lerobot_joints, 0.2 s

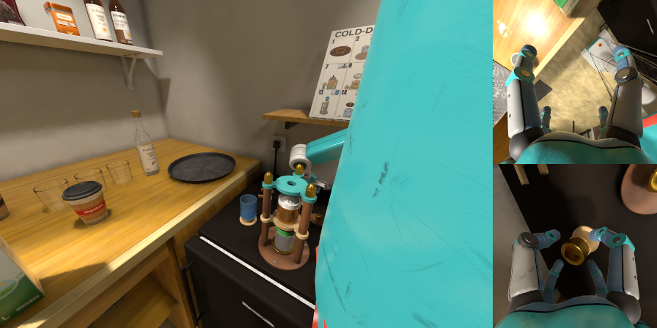R joints -12 66 -20 85 37 -69 -17, 212 -688 47, -12 -45 -88, 84 42 -34, 60, tips 0 -37 123, 37 0 124, 0 37 124, -36 0 124. L joints 90 38 -66 86 -84 99 -23, 477 104 426, 0 0 -100, 0 -100 0, 126, tips 0 73 123, 73 0 123, 0 -73 123, -73 0 123. Torso joints 666. Base. Head -58 25. Camera 125 -78 443, 48 -77 -42, -85 -53 0
{"right_j1.pos": -12.0, "right_j2.pos": 65.6, "right_j3.pos": -19.6, "right_j4.pos": 84.6, "right_j5.pos": 36.5, "right_j6.pos": -69.1, "right_j7.pos": -17.3, "right_grip.pos": 48, "right_thumb_x.pos": 0.0, "right_thumb_y.pos": -36.9, "right_thumb_z.pos": 123.2, "right_index_x.pos": 36.8, "right_index_y.pos": 0.0, "right_index_z.pos": 123.7, "right_middle_x.pos": 0.0, "right_middle_y.pos": 37.0, "right_middle_z.pos": 123.6, "right_ring_x.pos": -36.3, "right_ring_y.pos": 0.0, "right_ring_z.pos": 123.6, "left_j1.pos": 90.5, "left_j2.pos": 38.1, "left_j3.pos": -65.6, "left_j4.pos": 86.4, "left_j5.pos": -83.9, "left_j6.pos": 98.8, "left_j7.pos": -22.6, "left_grip.pos": 100, "left_thumb_x.pos": 0.0, "left_thumb_y.pos": 72.7, "left_thumb_z.pos": 123.1, "left_index_x.pos": 72.8, "left_index_y.pos": 0.0, "left_index_z.pos": 123.1, "left_middle_x.pos": 0.0, "left_middle_y.pos": -72.8, "left_middle_z.pos": 123.1, "left_ring_x.pos": -72.8, "left_ring_y.pos": 0.0, "left_ring_z.pos": 123.1, "t1.pos": 666.0, "forward.pos": 0.0, "left.pos": 0.0, "turn_left.pos": 0.0, "pan.pos": -57.9, "tilt.pos": 25.0}

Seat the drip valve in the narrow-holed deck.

{"right_j1.pos": -12.0, "right_j2.pos": 65.7, "right_j3.pos": -19.6, "right_j4.pos": 84.7, "right_j5.pos": 36.5, "right_j6.pos": -69.1, "right_j7.pos": -17.3, "right_grip.pos": 39, "right_thumb_x.pos": 0.0, "right_thumb_y.pos": -28.9, "right_thumb_z.pos": 123.2, "right_index_x.pos": 27.8, "right_index_y.pos": 0.0, "right_index_z.pos": 123.7, "right_middle_x.pos": 0.0, "right_middle_y.pos": 28.0, "right_middle_z.pos": 123.5, "right_ring_x.pos": -27.3, "right_ring_y.pos": 0.0, "right_ring_z.pos": 123.6, "left_j1.pos": 90.5, "left_j2.pos": 38.1, "left_j3.pos": -65.6, "left_j4.pos": 86.4, "left_j5.pos": -83.9, "left_j6.pos": 98.8, "left_j7.pos": -22.6, "left_grip.pos": 100, "left_thumb_x.pos": 0.0, "left_thumb_y.pos": 72.7, "left_thumb_z.pos": 123.1, "left_index_x.pos": 72.8, "left_index_y.pos": 0.0, "left_index_z.pos": 123.1, "left_middle_x.pos": 0.0, "left_middle_y.pos": -72.8, "left_middle_z.pos": 123.1, "left_ring_x.pos": -72.8, "left_ring_y.pos": 0.0, "left_ring_z.pos": 123.1, "t1.pos": 666.0, "forward.pos": 0.0, "left.pos": 0.0, "turn_left.pos": 0.0, "pan.pos": -57.8, "tilt.pos": 25.0}
